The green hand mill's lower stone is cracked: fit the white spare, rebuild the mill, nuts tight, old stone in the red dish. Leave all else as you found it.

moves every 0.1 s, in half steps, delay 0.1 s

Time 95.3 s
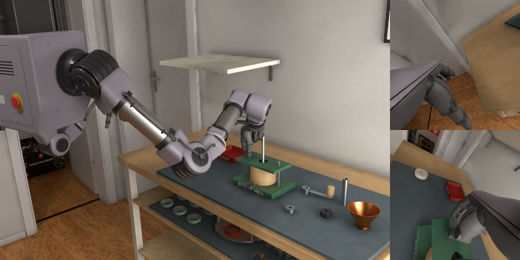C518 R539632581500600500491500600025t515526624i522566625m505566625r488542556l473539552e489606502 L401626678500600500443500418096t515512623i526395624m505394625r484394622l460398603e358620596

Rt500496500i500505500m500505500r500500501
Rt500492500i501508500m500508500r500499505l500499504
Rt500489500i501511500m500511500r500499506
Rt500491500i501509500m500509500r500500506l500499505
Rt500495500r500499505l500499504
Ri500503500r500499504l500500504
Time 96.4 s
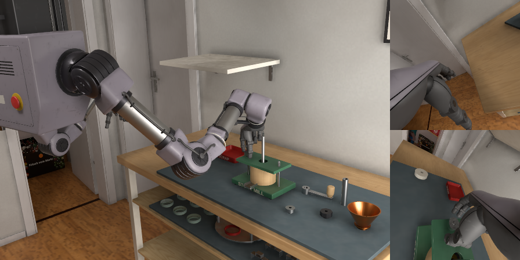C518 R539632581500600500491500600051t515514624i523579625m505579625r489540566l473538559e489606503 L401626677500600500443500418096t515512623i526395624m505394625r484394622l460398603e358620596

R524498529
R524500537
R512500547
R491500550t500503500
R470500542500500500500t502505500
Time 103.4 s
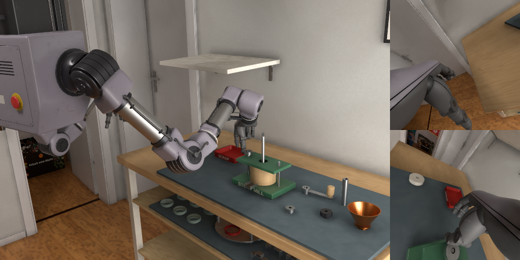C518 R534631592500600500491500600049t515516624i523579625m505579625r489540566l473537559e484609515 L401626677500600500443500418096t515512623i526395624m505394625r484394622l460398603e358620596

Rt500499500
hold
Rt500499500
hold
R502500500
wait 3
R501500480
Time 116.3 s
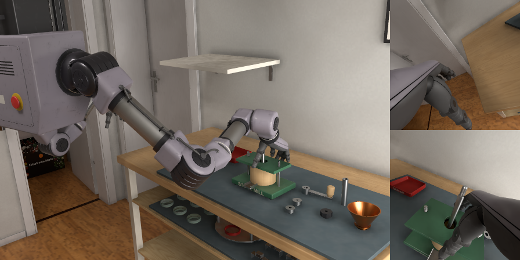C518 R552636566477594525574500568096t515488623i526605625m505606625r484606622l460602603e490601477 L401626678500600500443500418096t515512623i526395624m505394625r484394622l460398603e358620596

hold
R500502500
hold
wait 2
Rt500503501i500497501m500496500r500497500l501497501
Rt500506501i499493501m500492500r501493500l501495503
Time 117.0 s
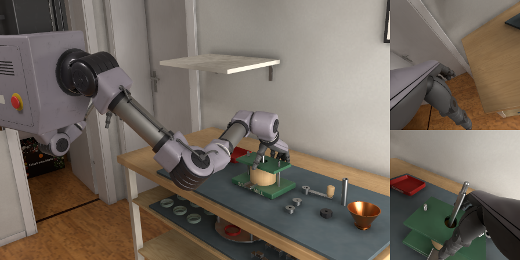C518 R552636566477594525574500567096t515488623i526605625m505605625r484605622l460602603e490601477 L401626678500600500443500418096t515512623i526395624m505394625r484394622l460398603e358620596

Rt500509501i499490500m500489500r501490500l502493503
Rt500499500i500496500m500494501r500495500l501494503
Rt500504501i500501500m500500501r500495500l499503498
Rt500518503i500496502m500498500l501497502
Rt501531504i499488503m500494500l499503499
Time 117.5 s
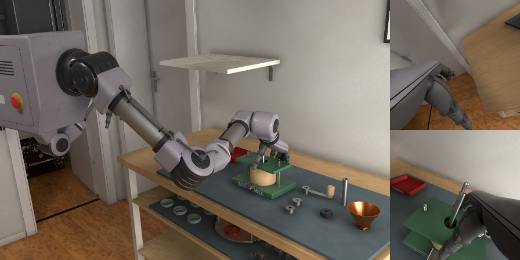C518 R552636566477594525574500567093t515491624i525600626m505598626r485596622l461599605e490601477 L401626677500600500443500418096t515512623i526395624m505394625r484394622l460398603e358620596

Rt501538502i499482503m500490500r500495500l499502499
Ri499482502m500489500l500497501
Rt501534501i499482502r500494501
Ri499482502r500494501
R498502500i499484502l500496502
R498500500t500536502m500491500
hold
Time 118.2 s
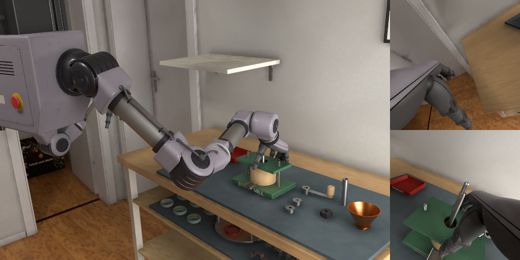C518 R552636566478594525574500568090t515493624i525598626m505597626r485595622l461597606e490601477 L401626678500600500443500418096t515512623i526395624m505394625r484394622l460398603e358620596

R498496500
R498492500i499484502l500498501
R500484500
R502472500
R502448500
R502422500
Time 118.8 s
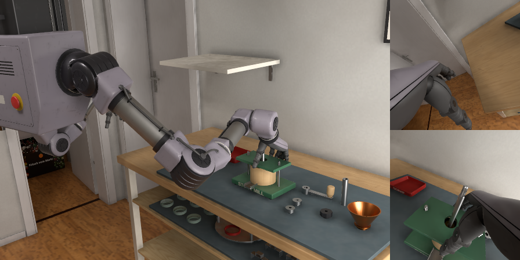C518 R552633566477594525574500568090t515493624i525598626m505597626r485595622l461598605e492599476 L401626678500600500443500418096t515512623i526395624m505394625r484394622l460398603e358620596

R502402500
R502390500
R502386500
R502386500
R512404493502498502500
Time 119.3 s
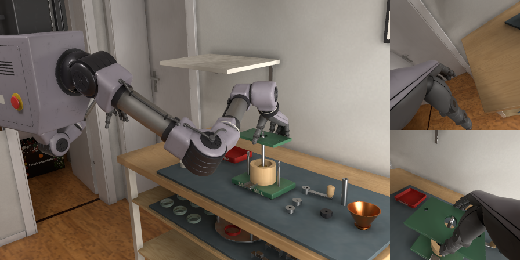C518 R552607566477594525574500567090t515493624i525598626m505597626r485595622l461598605e501584472 L401626678500600500443500418096t515512623i526395624m505394625r484394622l460398603e358620596

R529426483502496500500
R554462467500494500500
R572498456498492500500
R579528446498490500500
R573544438500490498500
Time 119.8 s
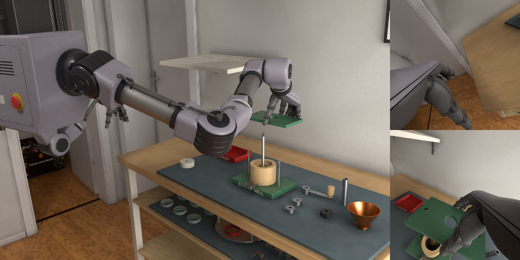C518 R564597559476594523570500571090t515493624i525598626m505597626r485595622l461598605e506576472 L401626677500600500443500418096t515512623i526395624m505394625r484394622l460398603e358620596

R560556429500490498500
R544564422498490498500
R526570423498490498500t501534502i499484502m500490500r500495500l500498501
R518572423498490498500
R514572423498492498500
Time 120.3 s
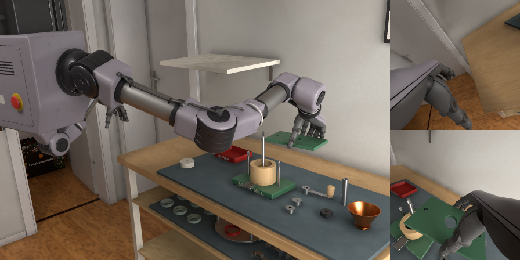C518 R576613540475595521563500578090t515493624i525598626m505597626r485595622l461598605e505572466 L401626678500600500443500418096t515512623i526395624m505394625r484394622l460398603e358620596

R512572423498492498500
R512576425498492498500
R512578427498490498500
R509584442
R506594464500496500500
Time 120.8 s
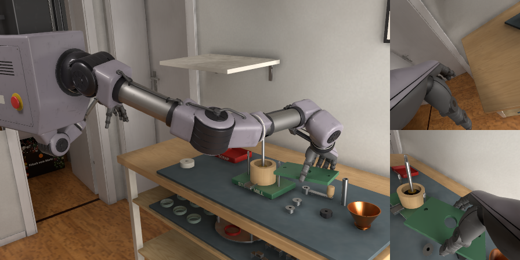C518 R579633521475595518557500582090t515493624i525598626m505597626r485595622l461598605e503575466 L401626678500600500443500418096t515512623i526395624m505394625r484394622l460398603e358620596

R503592486
R500574498
R502552500
R502530500498500500500
R502514500
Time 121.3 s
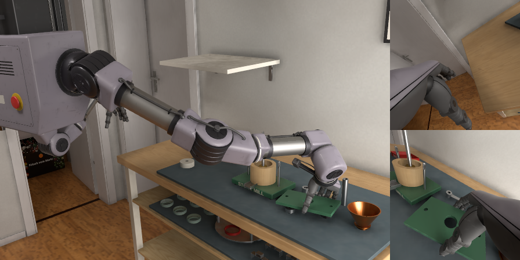C518 R579652518474595518556500583090t515493624i525598626m505597626r485595622l461598605e503584478 L401626678500600500443500418096t515512623i526395624m505394625r484394622l460398603e358620596

R502506500
hold
hold
R500498500
hold
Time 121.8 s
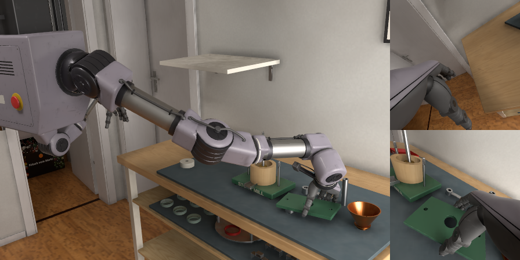C518 R579653518475595517556500583090t515493624i525598626m505597626r485595622l461598605e503585478 L401626678500600500443500418096t515512623i526395624m505394625r484394622l460398603e358620596

hold
hold
Rt499533502i500484502r500494500l500497501
hold
Ri500484502l499499501
Ri500484502l499502499
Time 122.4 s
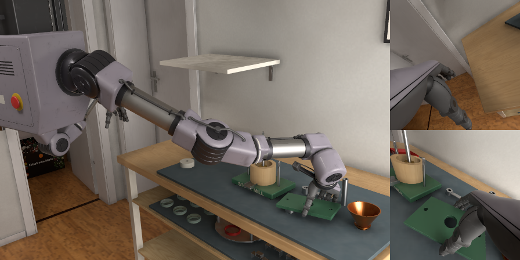C518 R579653518474595517556500583090t515493624i525598626m505597626r485595622l461598605e503585478 L401626678500600500443500418096t515512623i526395624m505394625r484394622l460398603e358620596

Rt499532502i500485502l499501500
Rt500515502i500493501m500495500r500497500
Rt501500500i500501500m500500501r500499500l500501500
Rt501499500m500501500r500501500l500499500
Ri500501500
Rt500501500m500501499r500501500l500502499
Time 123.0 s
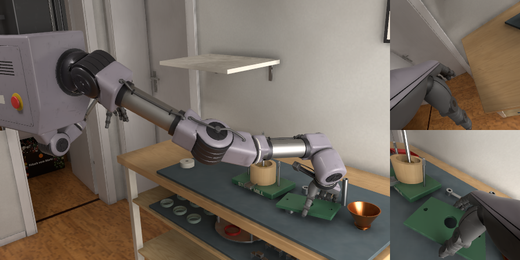C518 R579653518475595517556500583094t515490624i525600626m505598626r485596622l461598605e503585478 L401626678500600500443500418096t515512623i526395624m505394625r484394622l460398603e358620596

Rt499501500i500501500m500502500r500502500
Rt499498499i500504499m500506500r499506500l499504498
Rt499497499i500504499m500507500r499508500
Ri500504499r499507500
Rt500499500r500505500
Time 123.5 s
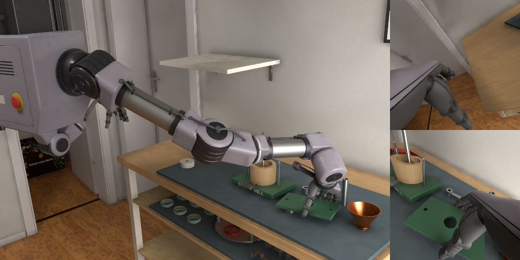C518 R579653518474595517556500583096t515488623i526604625m505605626r484604622l460601604e503585478 L401626678500600500443500418096t515512623i526395624m505394625r484394622l460398603e358620596

Rr500502500
Rl500501500
hold
hold
R500494500
R500480500
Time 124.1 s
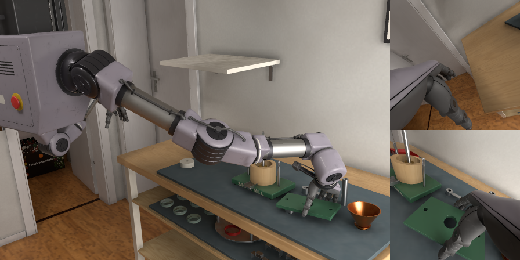C518 R579653518474595517556500583096t515488623i526605625m505606626r484606622l461600604e503584478 L401626678500600500443500418096t515512623i526395624m505394625r484394622l460398603e358620596

R502452498
R502420498
R493404514500498500500
R480404535502494502500
R467418560504488506500
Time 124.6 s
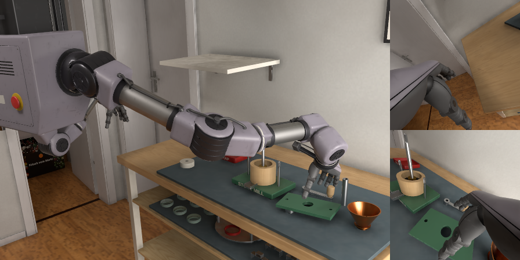C518 R578634520474595516555500584096t515488623i526604625m505606626r484606622l461600604e503575465 L401626677500600500443500418096t515512623i526395624m505394625r484394622l460398603e358620596

R458434580504484506500
R453446588504484506500
R451448590504482506500
R453448588504482506500
R453448590504484506500
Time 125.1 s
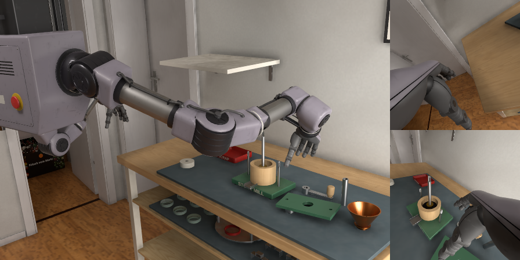C518 R566619542467593514541501591096t515488623i526604625m505606626r484606622l461600604e505576469 L401626677500600500443500418096t515512623i526395624m505394625r484394622l460398603e358620596

R451448590504484506500
R451448590504482506500
R458454582504484506500
R464462568504488506500
R476474545502492504500
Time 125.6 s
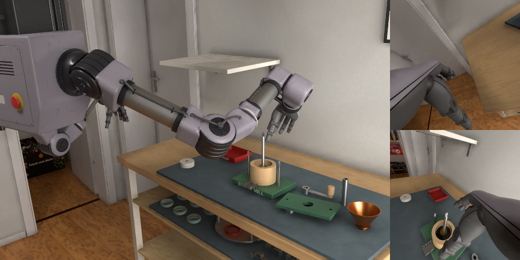C518 R554606563460591512529500596096t515488623i526604625m505606626r484606622l461600604e506584485 L401626678500600500443500418096t515512623i526395624m505394625r484394622l460398603e358620596

R485484525500494502500
R491492514
R496496508
hold
hold
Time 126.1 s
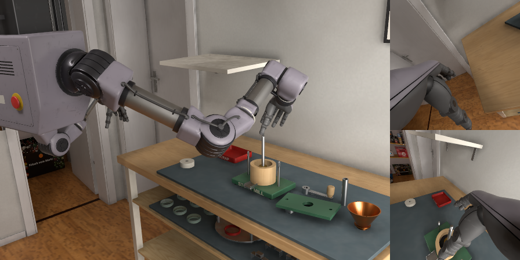C518 R551604567459591511526500596096t515488623i526604625m505606626r484606622l461600604e506585490 L401626678500600500443500418096t515512623i526395624m505394625r484394622l460398603e358620596

R500500500
hold
Rr501489501l500499500
Rr504458494l505478506
Rr505437467l511449494
Rr504449448l512441466
Rl507461453
hold
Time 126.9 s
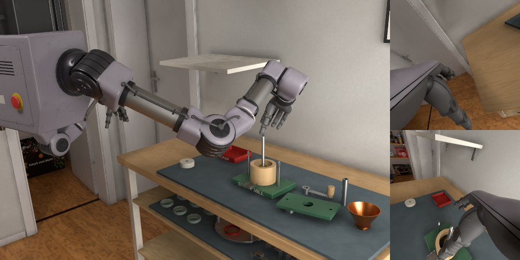C518 R551604567459591511526500596096t515488623i526604625m505606626r489541582l473540587e506585490 L401626678500600500443500418096t515512623i526395624m505394625r484394622l460398603e358620596

Rr500499493l500500485
Rr500500495l500500495
R500510500l500501496
R500524500
R500552500
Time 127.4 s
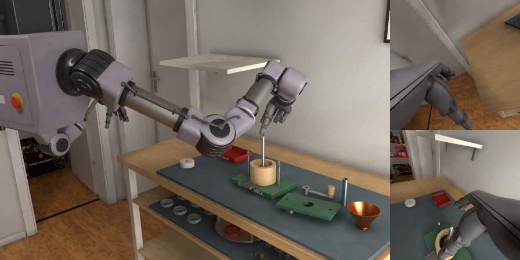C518 R551605567459591511526500596096t515488623i526604625m505606626r489540567l473537560e505586490 L401626678500600500443500418096t515512623i526395624m505394625r484394622l460398603e358620596

R500578500
R500600500
R500610500
R500600500
R500584502
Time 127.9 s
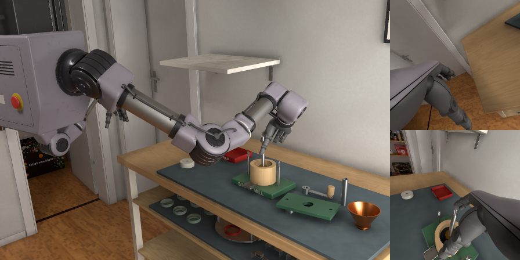C518 R551628567459590511526500596096t515488623i526604625m505606626r489540567l473537559e500594492 L401626678500600500443500418096t515512623i526395624m505394625r484394622l460398603e358620596

R502558500
R502534500
R500516500
R500508500
hold
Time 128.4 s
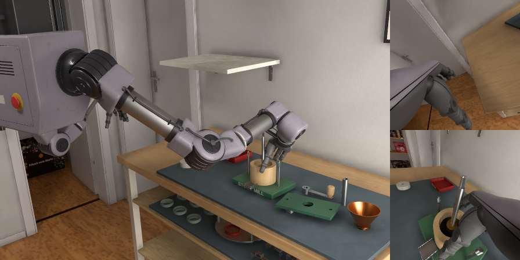C518 R551639567459591511526500596096t515488623i526604625m505606626r489540567l473537559e498596495 L401626678500600500443500418096t515512623i526395624m505394625r484394622l460398603e358620596

hold
hold
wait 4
R498500500t500502501i500498501m500498500
Rt500505502i499494501m500495500
R500500500t500508502i499491501m500492500
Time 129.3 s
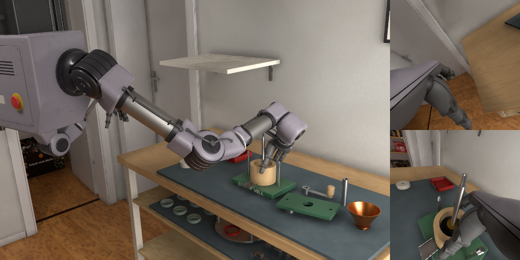C518 R551639567459591511526500596096t515489624i526602626m505604626r489540567l473537559e498597495 L401626678500600500443500418096t515512623i526395624m505394625r484394622l460398603e358620596

Rt500508501i500496500m500490500
Rt500505500i500497499m500496500
Rt500498500i500502500m500495500
Rt500504502i500499500m500498500r500500499
Rt500512503i500494501m500494500r500500497l500500498
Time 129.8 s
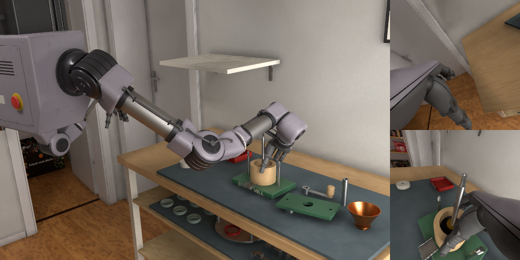C518 R551639567459591511526500596089t515493624i525598626m505597625r489540566l473537559e498596495 L401626678500600500443500418096t515512623i526395624m505394625r484394622l460398603e358620596

Rt501521503i499490501m500491500
Rr500500497l500500497
Rt501518502i499490501m500489500r500500497
Rr500500497l500500498
R498496500502498500500r500500497l500500498
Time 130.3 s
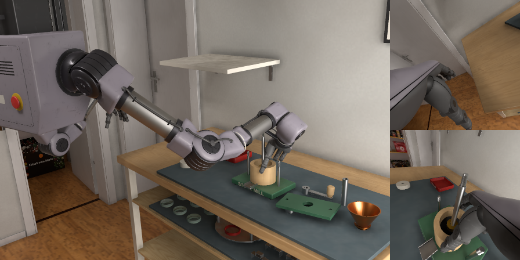C518 R551639567459591511526500596083t515498626i525595626m505596625r489540561l473537556e498597495 L401626678500600500443500418096t515512623i526395624m505394625r484394622l460398603e358620596

R498484500r500500497l500500498
R500466500500500500500
R502436500r500501497l500501498
R502410500
R502396498
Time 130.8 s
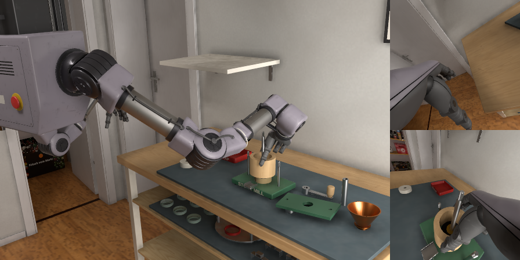C518 R551630567459591511526500597083t515498626i525595626m505596626r488540558l473538553e500595493 L401626678500600500443500418096t515512623i526395624m505394625r484394622l460398603e358620596

R502390500r500501499l500501498
R500388500
R500390500
R500390500r500502499l500501499
R504392500
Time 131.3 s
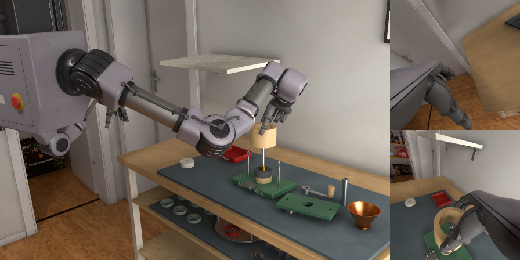C518 R551599567460591511526500597083t515498626i525595626m505596626r488542556l472539551e507583490 L401626677500600500443500418096t515512623i526395624m505394625r484394622l460398603e358620596

R514408503500508502500
R528434507500516502500
R540470510500526502500
R549496515500534500500
R555522515500536500500t500516501
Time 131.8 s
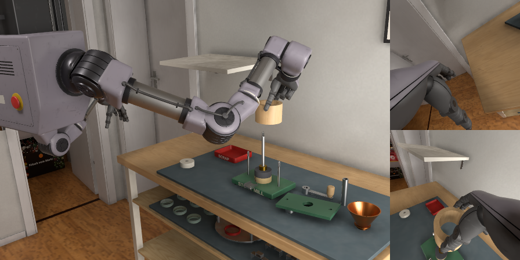C518 R558585569461590517539500592083t515498626i525595626m505596626r488543555l472540551e510578495 L401626678500600500443500418096t515512623i526395624m505394625r484394622l460398603e358620596

R555538515500536500500
R551562515500536500500
R545580512500534498500
R543596512500532498500
R543600512500530498500
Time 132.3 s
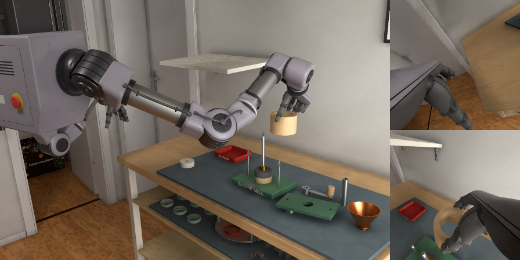C518 R571598573467590528565500576083t514497625i525594626m505595626r488543555l472540551e507583499 L401626678500600500443500418096t515512623i526395624m505394625r484394622l460398603e358620596

R543604514500530500500t502517502
R541602512498528498500
R541604512498528498500
R539600512500528498500
R532590510500526498500
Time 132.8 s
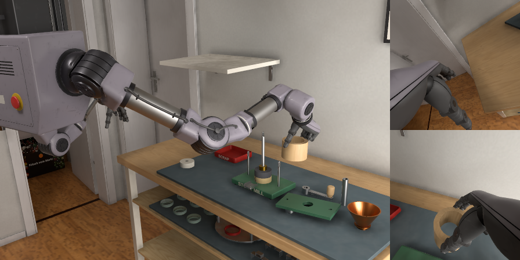C518 R583627577476590536584500555083t514497625i525594626m505595626r488543555l472540551e502591510 L401626678500600500443500418096t515512623i526395624m505394625r484394622l460398603e358620596

R524580507498520498500
R516568505498510498500
R508558502
R504540500
R502526498
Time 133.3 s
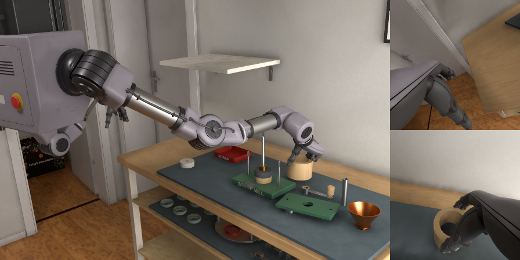C518 R587643578480590537588500547083t514497625i525594626m505595626r488543555l472540551e500591518 L401626678500600500443500418096t515512623i526395624m505394625r484394622l460398603e358620596

R502512500
R500504502
R500502500
hold
hold
hold
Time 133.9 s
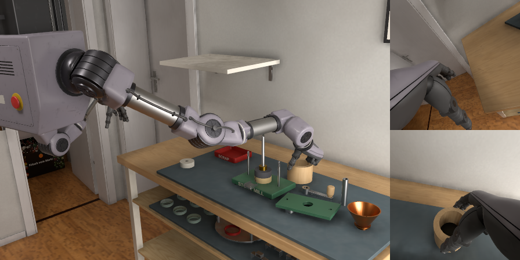C518 R587645578480591537588500547083t515497625i525594626m505595626r488543555l472540551e500590518 L401626678500600500443500418096t515512623i526395624m505394625r484394622l460398603e358620596

Rt501512502i500494501m500493500
Rt500503501i500498500m500498500
Rt500499500i500501500m500501500
hold
Ri500501500m500501500
Rt500501500i500501500m500501500
Rt500498499i500504500m500504500
Rt500495499i501508499m500510500r500498503l500499503
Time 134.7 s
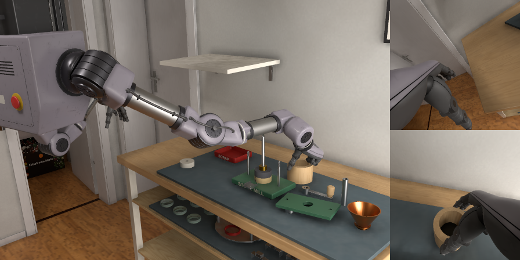C518 R587645578480591537588500547088t515494625i525597626m505597626r488543555l472540551e500590519 L401626678500600500443500418096t515512623i526395624m505394625r484394622l460398603e358620596

Rt500494499i501508499r500497506l500499504
Rr500498507l500499505
Rr500498506l500499505
Rt501499500r500499505l500499504
Rl500499503
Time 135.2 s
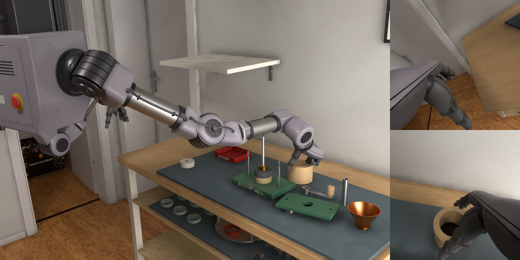C518 R587645578480591537588500547096t515489623i526605625m505606626r489540563l473538557e500590519 L401626678500600500443500418096t515512623i526395624m505394625r484394622l460398603e358620596

hold
Rl500500501
hold
R500498500
R500488500
R500476500
R500470500
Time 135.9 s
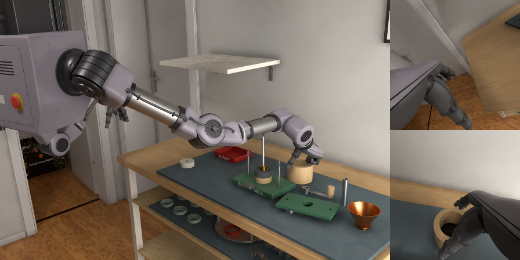C518 R587643578480591537588500547096t515488623i526605625m505606626r489540566l473538559e500591518 L401626678500600500443500418096t515512623i526395624m505394625r484394622l460398603e358620596

R500474500
R500484498
hold
R500500500
hold
R498498500t500502501i500499501m500498500
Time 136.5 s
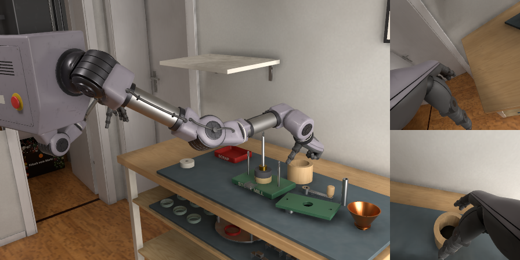C518 R587639578480591537588500547096t515488623i526605625m505606626r489540566l473538559e500591516 L401626678500600500443500418096t515512623i526395624m505394625r484394622l460398603e358620596

R492488498500496500500t500505501i500495501m500495500
R484476495500488500500t500508501i499492501m500491500
R470456490502478500500t499507501i499491500m500490500
R459438486500472500500t499505500i500495499m500496500
R451428483500466500500t500504500i500497498m500496500
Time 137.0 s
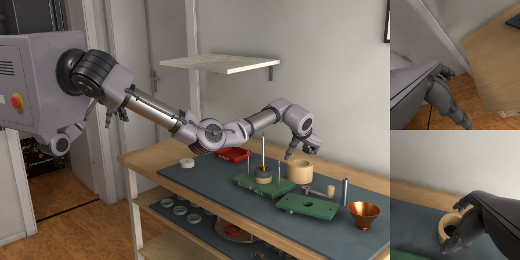C518 R581631576476591534581500558082t515497625i525593627m505596626r489540566l473538559e501593508 L401626678500600500443500418096t515512623i526395624m505394625r484394622l460398603e358620596

R447426485500464502500t500504500i500502499m500496500
R449430485500462502500t500501500m500500499
R451438485500462502500t500506501i500498500m500498500
R451446485502464502500t500501500i500499500
R451454487502466502500t500504500i500499500m500497500
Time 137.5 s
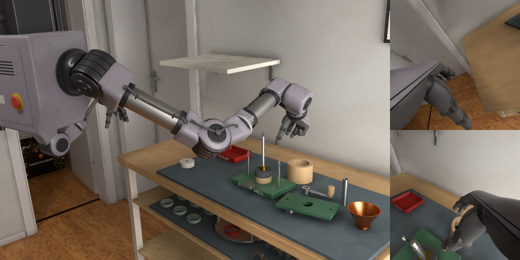C518 R568614572466591525559500581075t515503625i525592626m505593625r489540566l473538559e504589497 L401626678500600500443500418096t515512623i526395624m505394625r484394622l460398603e358620596

R447458485500464502500t500511500i500496501m500493500r500501498l500500498
R445460485500464500500t500499500i500500499m500500499r500500501l500500501
R447466485500466500500i500500499m500502500r500500501l500500501
R455476486500470502500i500502499
R468486490502478502500i500501500
